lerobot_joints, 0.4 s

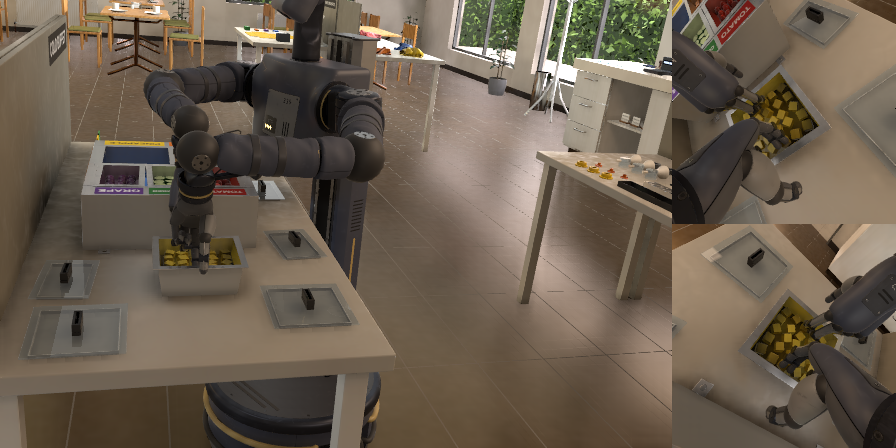R joints 92 -16 -93 58 90 -73 12, 488 203 55, -18 -33 -93, 44 82 -37, 59, tips 15 10 124, 24 84 125, 6 84 125, -10 40 66, -21 39 60. L joints 85 50 -81 72 100 -95 -96, 570 353 54, 18 33 -93, 44 82 37, 59, tips 15 -10 124, 24 -84 125, 7 -84 125, -10 -40 66, -21 -39 60. Torso joints 594. Base. Camera 1207 1330 576, -66 -67 -34, -73 68 9
{"right_j1.pos": 91.8, "right_j2.pos": -15.7, "right_j3.pos": -93.3, "right_j4.pos": 57.8, "right_j5.pos": 90.4, "right_j6.pos": -73.0, "right_j7.pos": 11.9, "right_grip.pos": 62, "right_thumb_x.pos": 15.0, "right_thumb_y.pos": 9.6, "right_thumb_z.pos": 124.4, "right_index_x.pos": 23.7, "right_index_y.pos": 84.1, "right_index_z.pos": 125.2, "right_middle_x.pos": 6.4, "right_middle_y.pos": 83.7, "right_middle_z.pos": 124.8, "right_ring_x.pos": -9.8, "right_ring_y.pos": 40.1, "right_ring_z.pos": 66.0, "right_little_x.pos": -21.5, "right_little_y.pos": 38.9, "right_little_z.pos": 59.5, "left_j1.pos": 84.6, "left_j2.pos": 49.6, "left_j3.pos": -81.3, "left_j4.pos": 71.6, "left_j5.pos": 100.2, "left_j6.pos": -94.6, "left_j7.pos": -95.7, "left_grip.pos": 62, "left_thumb_x.pos": 15.0, "left_thumb_y.pos": -9.7, "left_thumb_z.pos": 124.4, "left_index_x.pos": 23.6, "left_index_y.pos": -84.0, "left_index_z.pos": 125.2, "left_middle_x.pos": 6.6, "left_middle_y.pos": -83.9, "left_middle_z.pos": 124.9, "left_ring_x.pos": -9.8, "left_ring_y.pos": -40.1, "left_ring_z.pos": 66.0, "left_little_x.pos": -21.3, "left_little_y.pos": -38.9, "left_little_z.pos": 59.7, "t1.pos": 594.4, "forward.pos": 0.0, "left.pos": 0.0, "turn_left.pos": 0.0}

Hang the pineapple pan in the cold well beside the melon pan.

{"right_j1.pos": 91.9, "right_j2.pos": -13.8, "right_j3.pos": -93.3, "right_j4.pos": 61.1, "right_j5.pos": 90.0, "right_j6.pos": -72.9, "right_j7.pos": 13.4, "right_grip.pos": 62, "right_thumb_x.pos": 15.2, "right_thumb_y.pos": 9.4, "right_thumb_z.pos": 124.1, "right_index_x.pos": 23.7, "right_index_y.pos": 84.6, "right_index_z.pos": 125.2, "right_middle_x.pos": 6.4, "right_middle_y.pos": 84.0, "right_middle_z.pos": 124.9, "right_ring_x.pos": -9.8, "right_ring_y.pos": 40.1, "right_ring_z.pos": 65.2, "right_little_x.pos": -21.3, "right_little_y.pos": 38.9, "right_little_z.pos": 59.7, "left_j1.pos": 84.7, "left_j2.pos": 49.3, "left_j3.pos": -81.1, "left_j4.pos": 69.7, "left_j5.pos": 100.0, "left_j6.pos": -95.1, "left_j7.pos": -97.2, "left_grip.pos": 62, "left_thumb_x.pos": 15.2, "left_thumb_y.pos": -9.5, "left_thumb_z.pos": 124.1, "left_index_x.pos": 23.7, "left_index_y.pos": -84.5, "left_index_z.pos": 125.2, "left_middle_x.pos": 6.6, "left_middle_y.pos": -84.1, "left_middle_z.pos": 124.9, "left_ring_x.pos": -9.8, "left_ring_y.pos": -40.1, "left_ring_z.pos": 66.1, "left_little_x.pos": -21.0, "left_little_y.pos": -39.0, "left_little_z.pos": 59.2, "t1.pos": 594.4, "forward.pos": 0.0, "left.pos": 0.0, "turn_left.pos": 0.0}
